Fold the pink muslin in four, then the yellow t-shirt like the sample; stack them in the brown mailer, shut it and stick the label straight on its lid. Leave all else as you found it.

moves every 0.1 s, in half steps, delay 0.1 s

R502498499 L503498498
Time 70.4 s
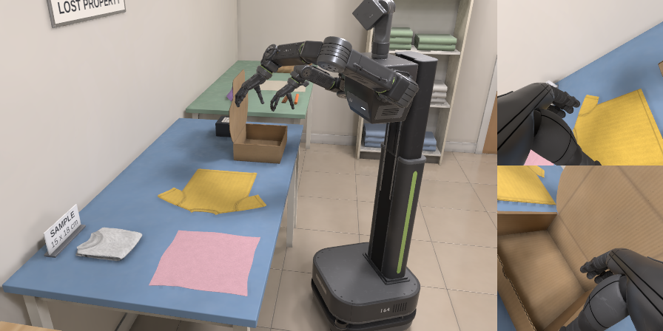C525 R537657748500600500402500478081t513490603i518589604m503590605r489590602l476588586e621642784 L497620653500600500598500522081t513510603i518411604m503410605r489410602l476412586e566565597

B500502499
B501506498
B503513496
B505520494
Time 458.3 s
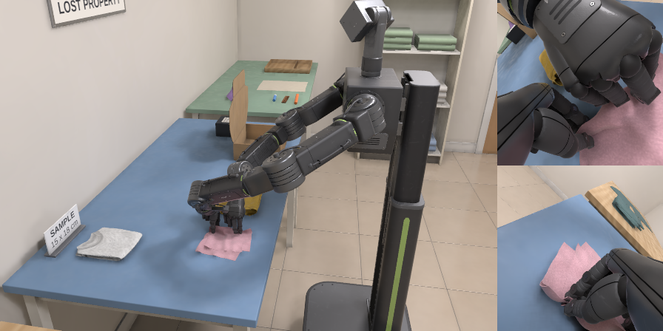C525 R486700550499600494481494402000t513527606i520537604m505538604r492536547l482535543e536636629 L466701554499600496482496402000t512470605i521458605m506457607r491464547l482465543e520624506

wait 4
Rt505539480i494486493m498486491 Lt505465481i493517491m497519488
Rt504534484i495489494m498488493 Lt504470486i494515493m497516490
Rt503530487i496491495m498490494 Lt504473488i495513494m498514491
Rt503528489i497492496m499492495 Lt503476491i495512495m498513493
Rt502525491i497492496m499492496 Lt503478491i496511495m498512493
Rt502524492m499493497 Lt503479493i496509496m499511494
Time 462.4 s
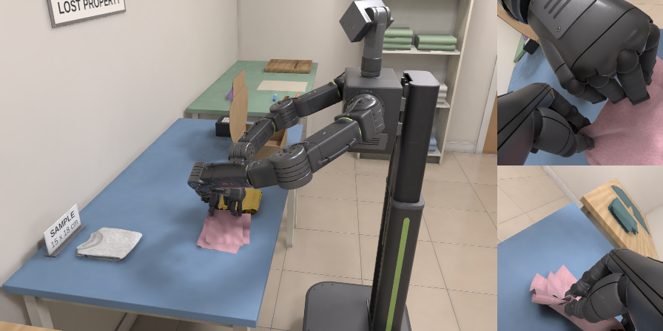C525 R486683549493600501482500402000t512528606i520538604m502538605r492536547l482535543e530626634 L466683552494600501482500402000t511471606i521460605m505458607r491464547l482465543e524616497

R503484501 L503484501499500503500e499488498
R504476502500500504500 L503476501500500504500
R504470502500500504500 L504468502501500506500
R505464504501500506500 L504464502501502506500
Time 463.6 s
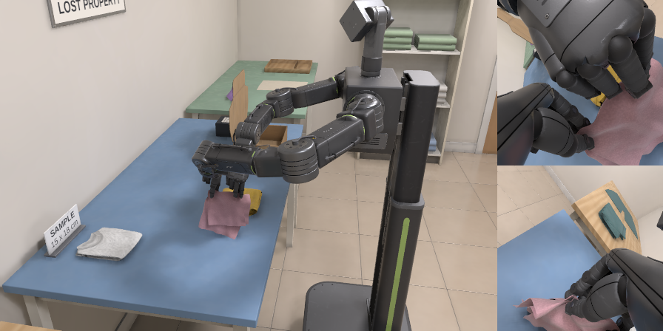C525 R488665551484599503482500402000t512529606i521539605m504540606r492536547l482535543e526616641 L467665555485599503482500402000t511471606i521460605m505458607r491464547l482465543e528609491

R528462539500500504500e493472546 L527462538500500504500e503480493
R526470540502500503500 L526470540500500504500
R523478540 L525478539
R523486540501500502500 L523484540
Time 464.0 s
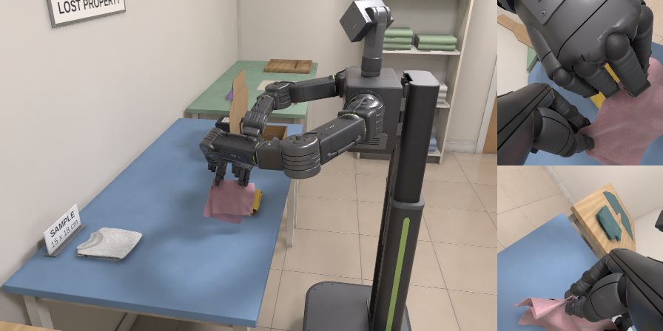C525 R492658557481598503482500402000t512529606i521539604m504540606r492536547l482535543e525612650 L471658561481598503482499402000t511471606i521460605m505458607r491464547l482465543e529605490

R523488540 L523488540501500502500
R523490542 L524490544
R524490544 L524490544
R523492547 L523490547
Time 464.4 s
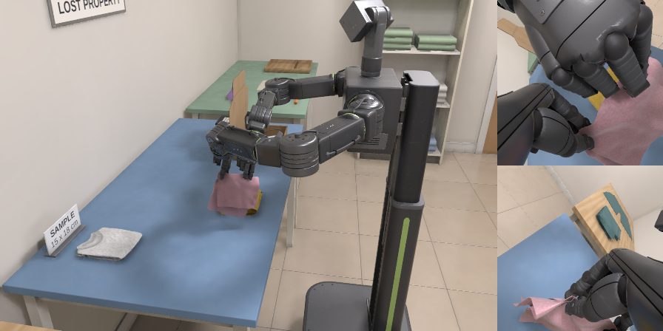C525 R496656564480598503482500402000t512529606i521539605m504540606r492536547l482535543e525611658 L475656567480598503482499402000t511471606i521460605m505458607r491464547l482465543e528604491

R523492547 L523492547
R522492549 L522492549
R523494551 L523492551501502502500
R524494553501500502500 L523494554e480492521
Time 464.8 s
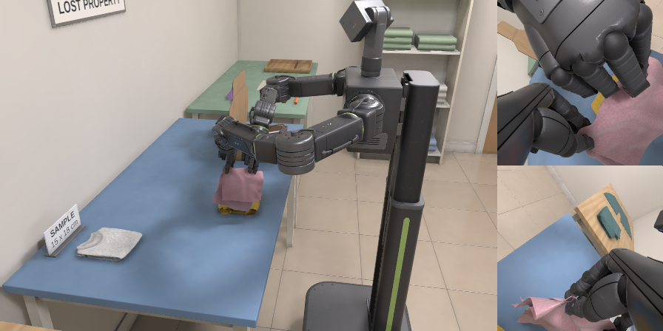C525 R499655572480598503482500402000t512529606i521539604m504540606r492536547l482535543e527610666 L479655575480598503482499402000t511471606i521460605m505458607r491464547l482465543e526604494

R524494553 L525494555
R522496552 L523496554
R521498551 L521496551
R518498545 L518498545
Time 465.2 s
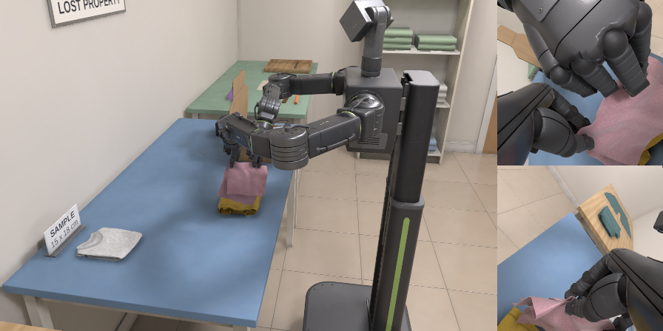C525 R503654581479598503482500402000t512529606i521539605m504540606r492536547l482535543e529610676 L483654585480598503481500402000t511471606i521460605m505458607r491464547l482465543e522603498

R516498539 L516498539
R514498531 L514498531501500502500
R511498526 L513498525
L509498515
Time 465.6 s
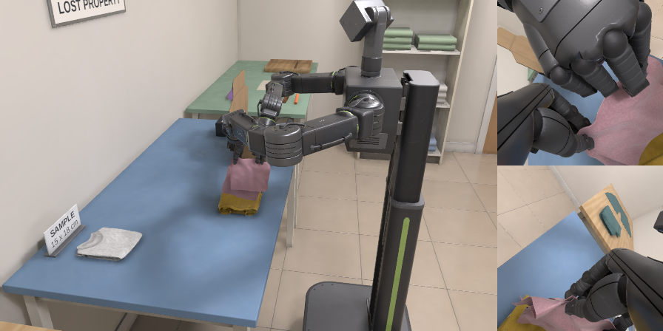C525 R506654588479598504482500402000t512529606i521539604m504540606r492536547l482535543e532610683 L485654592480598503481500402000t511471605i521460605m505458607r491464547l482465543e519603502

hold
hold
hold
hold
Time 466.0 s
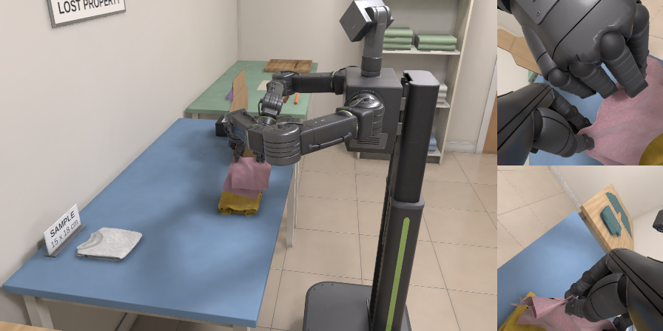C525 R506654590479598504482500402000t512529606i521539605m504540606r492536547l482535543e533610684 L486654594479598504481500402000t511471606i521460605m505458607r491464547l482465543e518603503

hold
hold
B500497500
B502489500
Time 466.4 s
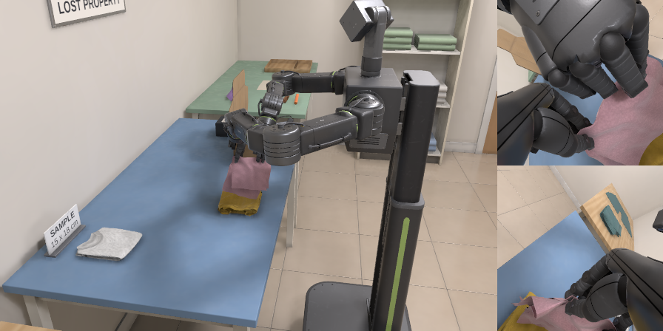C525 R506653590479598504482500402000t512529606i521539605m504540606r492536547l482535543e533610684 L486654594479598504481500402000t511471606i521460605m505458607r491464547l482465543e518603503

L502498503 B504477501
B506465501
B508455501
B509447501
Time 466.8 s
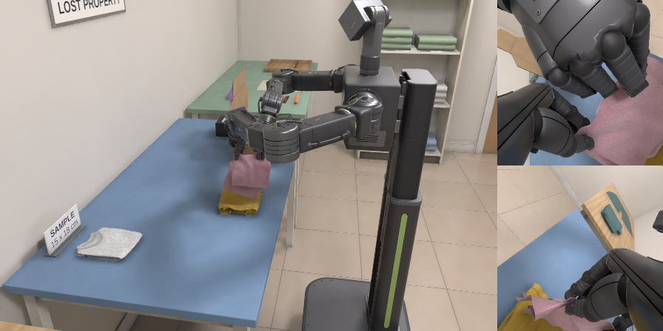C525 R506654598479598504482500402000t512529606i521539605m504540606r492536547l482535543e533610694 L486654602479598504482500402000t511471606i521460605m505458607r491464547l482465543e518603512

B510442501
B511439501
B511438501
B510439501
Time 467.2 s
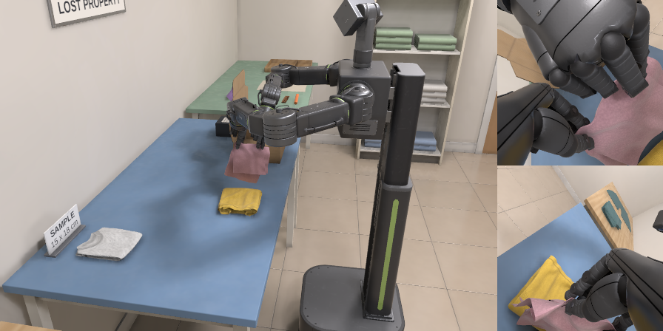C525 R507653624479598504482500402000t512529606i521539605m504540606r492536547l482535543e533610719 L486654628479598504482500402000t511471605i521460605m505458607r491464547l482465543e519603537

B509444501
B508451501
B507459501
B505469501
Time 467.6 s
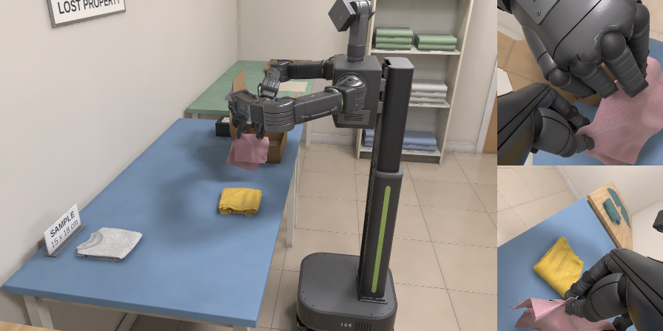C525 R507653650479598503483500402000t512529606i521539604m504540606r492536547l482535543e533610743 L487654653479598503482500402000t511471605i521460605m505458607r491464547l482465543e520603562

B503481501
R503500493
hold
hold
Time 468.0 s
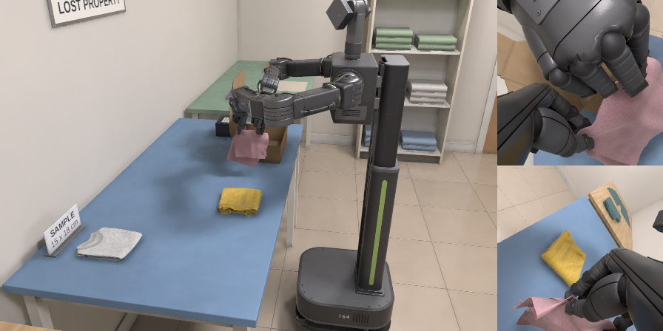C525 R507653659479598503483499401000t512529606i521539604m504540606r492536547l482535543e533610753 L487654663479598503483499402000t511471605i521460605m505458607r491464547l482465543e520603571

hold
hold
hold
hold
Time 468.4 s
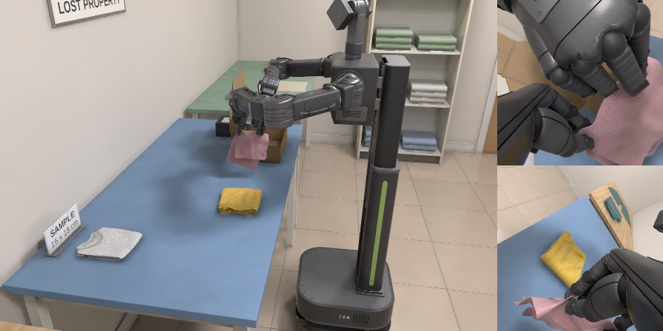C525 R507654658479598504483500401000t512529606i521539605m504540606r492536547l482535543e533610752 L487654661479598504483500402000t511471605i521460605m505458607r491464547l482465543e520603570

hold
hold
hold
hold
